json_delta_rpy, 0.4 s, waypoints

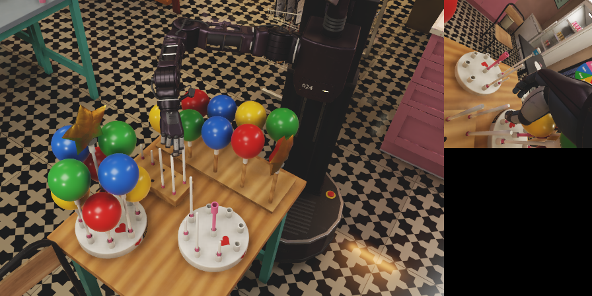R 535 -342 254, 16 -8 -98, 78 63 7, 34, tips 12 16 105, 20 62 106, 6 62 106, -8 34 56, -18 33 50. Base. Camera 1314 43 1204, -65 -20 -74, -34 94 4

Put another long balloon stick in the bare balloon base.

{"arm": {"position": {"x": 0.3, "y": -0.5, "z": -0.2}, "rotation": {"roll": -0.1, "pitch": 0.0, "yaw": 0.0}, "grip": 0.43, "thumb": {"thumb_x": -0.2, "thumb_y": -0.2, "thumb_z": 0.0}, "middle": {"middle_x": 0.0, "middle_y": -0.1, "middle_z": 0.0}, "ring": {"ring_x": -0.1, "ring_y": -0.5, "ring_z": -1.3}, "little": {"little_x": -0.3, "little_y": 0.5, "little_z": -0.5}}}
